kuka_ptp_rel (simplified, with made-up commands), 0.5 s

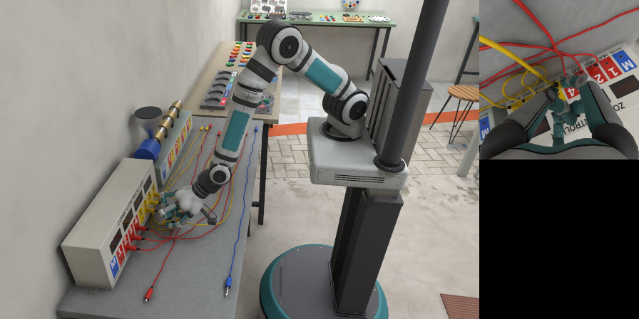R joints -32 43 116 28 -25 -14, 610 289 66, 67 19 -72, 69 20 70, 38, tips 0 28 100, 13 0 145, 16 22 107, -17 21 107, -10 0 144. Torso joints 736. Base. Camera 290 1096 872, 9 -82 -56, -99 -11 0

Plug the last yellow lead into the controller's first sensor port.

PTP_REL {A1 0.23, A2 5.90, A3 -7.09, A4 20.29, A5 -1.44, A6 -9.41}
GRIP(38.5)
